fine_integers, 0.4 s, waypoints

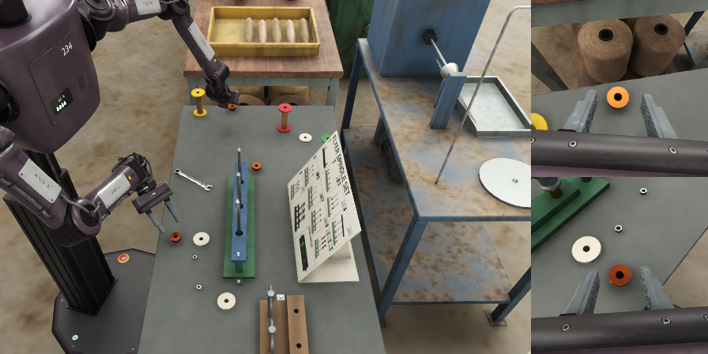R 296 39 64, 62 -33 -71, -47 -88 0, 48. L 265 701 64, -2 71 -71, 100 4 0, 52. Base. Camera 789 -678 1124, -18 67 -72, 96 27 2
29618,3922,6399,26598,-6580,10997,4840,26517,70079,6416,-17201,-17906,-7181,5240,0,0,0

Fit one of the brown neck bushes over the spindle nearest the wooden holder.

31425,3067,2853,26596,-6578,11000,4840,26542,70075,6400,-17205,-17905,-7176,5240,-7,-1,-1
